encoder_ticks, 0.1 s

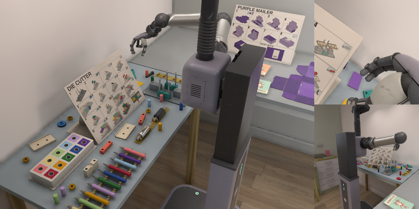R joints 146 81 42 122 -91 -53 48, 470 -207 232, 0 34 -94, 100 -1 0, 39, tips 13 13 104, 20 65 105, 5 65 105, -8 34 56. Torso joints 765. Base. Camera -309 1082 1007, 37 -72 -59, -89 -46 0
3704,2967,2529,3433,1012,1449,2598,39,13,13,104,20,65,105,5,65,105,-8,34,56,765,0,0,2048

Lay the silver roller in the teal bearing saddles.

3710,2974,2531,3443,1006,1442,2605,40,13,13,104,20,65,105,5,65,105,-8,34,55,765,-19,6,2048
